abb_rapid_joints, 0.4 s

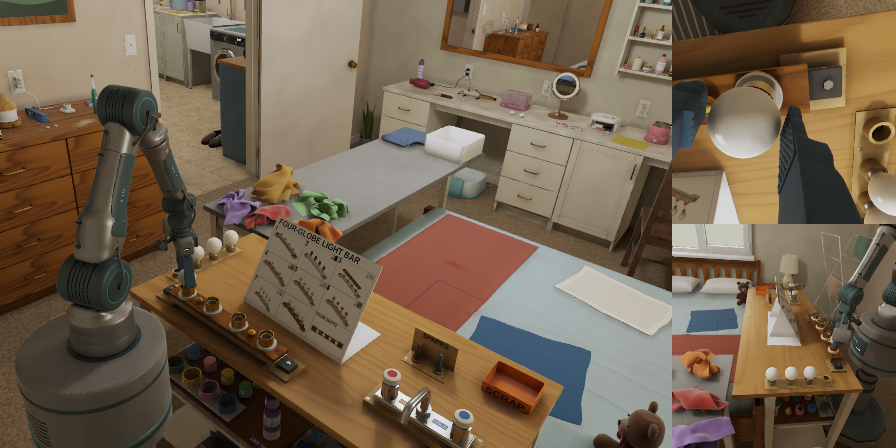R joints -22 22 134 -1 24 47, 382 143 904, 1 0 -100, 41 91 0, 65. Torso joints 187. Base. Camera -485 -1060 1863, 72 52 -46, 62 -78 7
MoveAbsJ [-22.2,21.7,134.0,-0.7,23.9,46.8], vmax, fine, tool0;
g_MoveTo 65.3;
Set_torso [186.6];
Set_base [0.0,0.0,0.0];

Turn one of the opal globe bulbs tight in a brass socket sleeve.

MoveAbsJ [-23.4,19.5,138.5,0.1,21.5,-8.7], vmax, fine, tool0;
